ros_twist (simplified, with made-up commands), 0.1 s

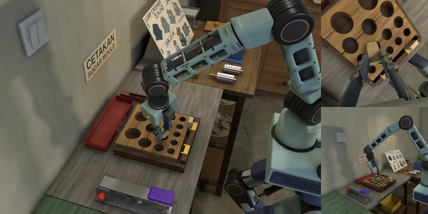R 456 126 109, -1 -31 -95, -46 -84 28, 29. Base. Camera 250 875 881, 21 -73 -65, -95 -30 3

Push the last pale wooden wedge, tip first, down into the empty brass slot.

twist: {linear: {x: -0.089, y: 0.006, z: 0.034}, angular: {x: 0.69, y: 1.49, z: 0.50}}
gripper: {position: 0.020}
cmd_vel: {linear: {x: 0.000, y: 0.000}, angular: {z: 0.00}}
